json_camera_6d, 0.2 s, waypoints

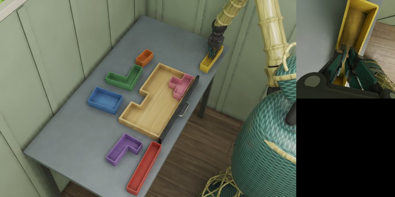R 398 -273 2104, -2 61 80, 84 44 -31, 9. Camera 1553, 2 -61 -80
{"arm": {"position": [0.398, -0.273, 2.104], "rotation": [0.537, -0.664, 0.521, 0.844, 0.438, -0.311], "gripper": 0.009}}

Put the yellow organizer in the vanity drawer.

{"arm": {"position": [0.397, -0.273, 2.104], "rotation": [0.536, -0.664, 0.520, 0.844, 0.438, -0.311], "gripper": 0.033}}
